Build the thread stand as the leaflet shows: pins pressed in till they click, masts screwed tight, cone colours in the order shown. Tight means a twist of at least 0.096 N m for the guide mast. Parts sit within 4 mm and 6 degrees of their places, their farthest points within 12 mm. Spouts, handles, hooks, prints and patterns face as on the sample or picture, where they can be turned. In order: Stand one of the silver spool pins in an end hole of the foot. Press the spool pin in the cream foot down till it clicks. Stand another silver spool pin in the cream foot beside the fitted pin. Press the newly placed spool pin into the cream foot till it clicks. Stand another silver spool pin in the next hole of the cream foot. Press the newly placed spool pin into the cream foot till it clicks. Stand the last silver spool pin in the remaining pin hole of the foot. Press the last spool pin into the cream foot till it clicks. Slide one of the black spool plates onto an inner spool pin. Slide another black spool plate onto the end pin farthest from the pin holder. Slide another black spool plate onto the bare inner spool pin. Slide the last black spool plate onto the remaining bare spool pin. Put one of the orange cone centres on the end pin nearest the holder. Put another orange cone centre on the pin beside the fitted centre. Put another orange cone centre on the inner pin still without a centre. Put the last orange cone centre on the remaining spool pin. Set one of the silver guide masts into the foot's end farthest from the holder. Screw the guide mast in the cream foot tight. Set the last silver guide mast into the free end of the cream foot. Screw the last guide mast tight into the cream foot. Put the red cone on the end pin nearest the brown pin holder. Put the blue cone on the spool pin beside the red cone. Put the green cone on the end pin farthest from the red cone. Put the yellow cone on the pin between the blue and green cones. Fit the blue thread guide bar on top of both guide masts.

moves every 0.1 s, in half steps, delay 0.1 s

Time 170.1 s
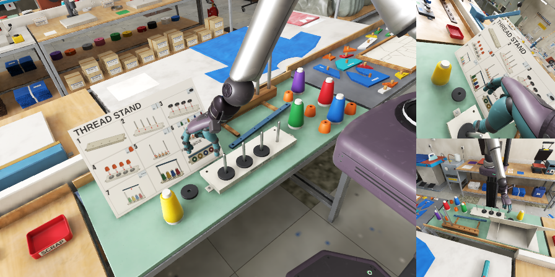C540 R478635395500600500407500536071t515504625i524589625m506589625r490540566l479540559e544504392

R444594469
R467602482
R488586491e465584522
R498562496e479562519
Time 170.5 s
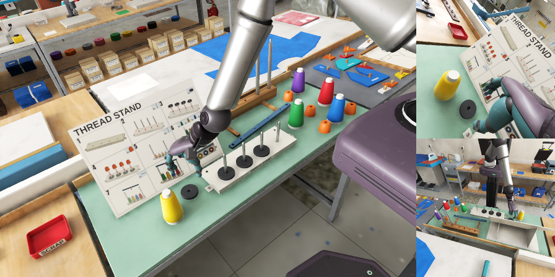C540 R466650388500600499407500537071t515504625i524589625m506589625r490540566l479540559e530518388

R502532498e491536514
Re496516506
hold
R502498500
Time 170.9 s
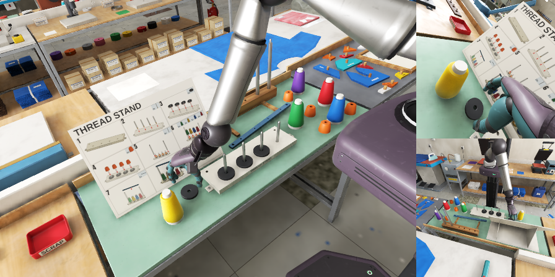C540 R465658388500600499407500537071t515504625i524589625m506589625r490540566l479540559e528526390

hold
hold
R502512500
R502526502502500498500
R504544502
